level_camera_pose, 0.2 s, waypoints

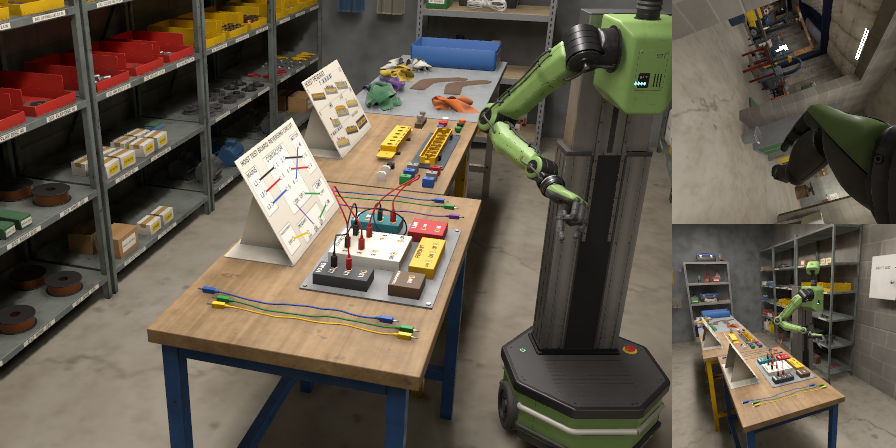R 602 798 1797, -23 71 -67, 66 -39 -64, 13, tips 15 27 124, 15 67 125, 7 44 74, -10 40 67. Base. Camera 1676, 0 40 92, 100 -1 0
R651699699477571433566461436013t500500500i500500500m500500500r500500500 B500500500

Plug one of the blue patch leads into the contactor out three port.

R647705705491575435566456439014m500500499
